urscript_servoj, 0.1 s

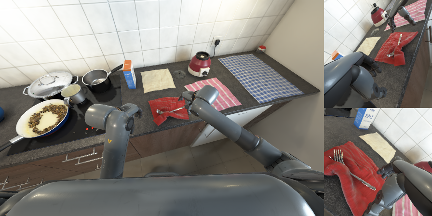R joints 11 45 -34 123 24 -69 33, 517 -155 975, -1 0 -100, 95 33 -1, 96, tips 17 -12 122, 29 102 125, 6 102 126, -17 99 123. L joints -17 -2 -29 144 -7 -92 -5, 392 121 1033, 1 0 -100, -92 38 -1, 40, tips 17 -18 123, 26 -75 125, 6 -75 124, -15 -75 121. Torso joints 777. Base. Head -2 55. Camera 122 -3 1520, 57 -2 -82, -3 -100 0
servoj([0.1934, 0.7804, -0.5978, 2.1425, 0.4224, -1.1992, 0.5774]) # right
rq_move(0) # right
set_thumb([0.017, -0.012, 0.122]) # right
set_index([0.029, 0.102, 0.125]) # right
set_middle([0.006, 0.102, 0.126]) # right
set_ring([-0.017, 0.099, 0.123]) # right
servoj([-0.2901, -0.0269, -0.5012, 2.5078, -0.1187, -1.6133, -0.0914]) # left
rq_move(149) # left
set_thumb([0.017, -0.018, 0.123]) # left
set_index([0.026, -0.075, 0.125]) # left
set_middle([0.006, -0.075, 0.124]) # left
set_ring([-0.015, -0.075, 0.121]) # left
set_torso([0.777])
set_base([0.000, 0.000, 0.0000])
set_head([-0.0334, 0.9612])

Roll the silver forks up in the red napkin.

set_index([0.029, 0.106, 0.123]) # right
set_middle([0.006, 0.107, 0.125]) # right
set_ring([-0.018, 0.107, 0.121]) # right
set_index([0.026, -0.074, 0.125]) # left
set_base([0.000, 0.000, -0.0001])
